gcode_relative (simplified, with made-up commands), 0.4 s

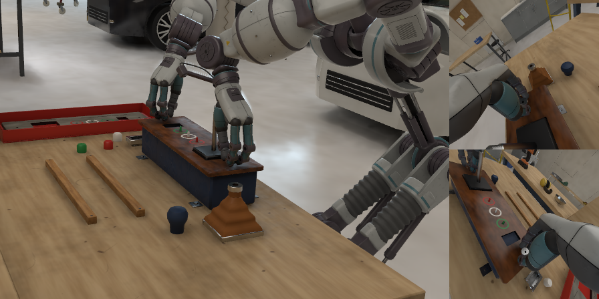R 710 -37 123, 1 0 -100, 73 68 0, 18, tips 21 37 153, 30 75 155, 6 77 154. L 642 358 123, 1 0 -100, 25 -97 0, 16, tips 21 -39 153, 30 -75 155, 6 -75 154. Base. Camera 1107 1713 606, -30 -90 -31, -95 30 6

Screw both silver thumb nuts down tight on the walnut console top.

T1 G91 G1 X1.8 Y1.1 Z1.0 A-0.3 B0.1 C-31.1 S0.4
T1 M100 (thumb) 1.6 13.8 -5.5
T1 M100 (index) -0.5 -9.3 -3.9
T1 M100 (middle) -0.5 -5.9 -1.9
T2 G91 G1 X0.0 Y-0.5 Z-0.3 A0.0 B0.2 C-30.7 S0.1
T2 M100 (thumb) 0.3 -3.7 -2.3
T2 M100 (index) -0.1 1.9 -1.1
T2 M100 (middle) 0.8 3.0 -1.6
